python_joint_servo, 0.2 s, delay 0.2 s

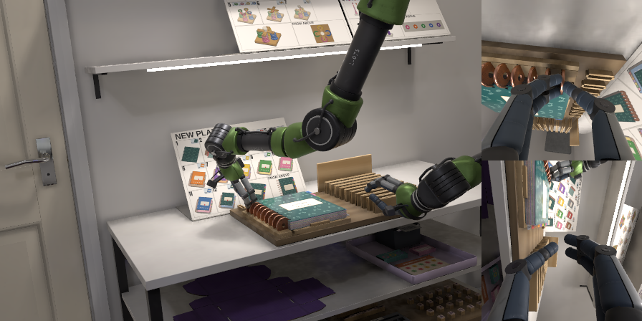R joints -96 -5 85 -51 -89 88, 268 139 902, 99 16 2, -4 18 98, 9, tips 0 -14 145, 12 12 147, -12 12 146. L joints 26 20 68 39 -67 151, 592 348 846, -7 -40 -91, 100 -7 -5, 0, tips 0 9 145, 12 -8 146, -12 -8 146. Torso joints 697. Base. Camera -792 1000 1295, 89 -41 -21, -43 -90 -8
right.servo_j([-1.680, -0.082, 1.487, -0.897, -1.545, 1.532])
right.gripper.move(0.009)
right.move_thumb(0.000, -0.014, 0.145)
right.move_index(0.012, 0.012, 0.147)
right.move_middle(-0.012, 0.012, 0.146)
left.servo_j([0.452, 0.354, 1.192, 0.674, -1.166, 2.634])
left.gripper.move(0.000)
left.move_thumb(0.000, 0.009, 0.145)
left.move_index(0.012, -0.008, 0.146)
left.move_middle(-0.012, -0.008, 0.146)
torso.move(0.697)
base.move(0.000, 0.000, 0.000)

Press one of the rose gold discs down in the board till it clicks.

right.gripper.move(0.010)
left.servo_j([0.452, 0.351, 1.208, 0.670, -1.175, 2.643])
left.move_thumb(0.000, -0.001, 0.140)
left.move_index(0.012, 0.002, 0.142)
left.move_middle(-0.012, 0.001, 0.142)
